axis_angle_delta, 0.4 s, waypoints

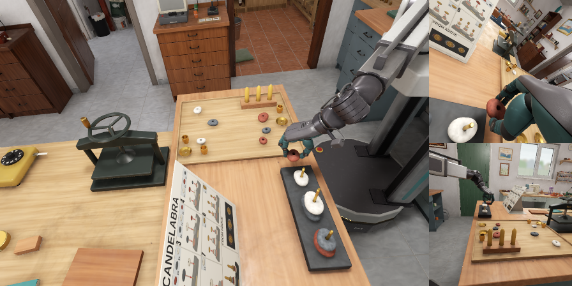R 509 474 927, 0 0 -100, 98 -19 0, 33, tips 15 21 122, 23 69 123, 6 68 122, -8 29 64, -17 31 56. Base. Camera 633 1006 1532, 17 -67 -72, -98 -15 -9

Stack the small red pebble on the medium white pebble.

position: -3.5 3.3 -0.1; rotation: 0.01 0.01 1.00 22.0; gripper: 1.8; thumb: 0.3 2.6 -0.8; index: -0.2 -1.5 -0.3; middle: -0.1 -1.2 -0.4; ring: 0.0 0.0 -0.1; little: 0.0 0.0 0.1
base: 0.0 0.0 0.0
